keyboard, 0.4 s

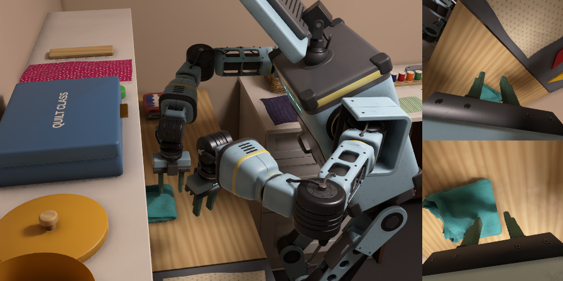R -130 925 1249, -6 100 -2, 98 6 17, 48. L -25 829 1032, -15 98 12, -77 -5 -63, 34. Base. Camera 990, 0 52 86, 100 1 0

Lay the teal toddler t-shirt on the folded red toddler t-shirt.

R> f28
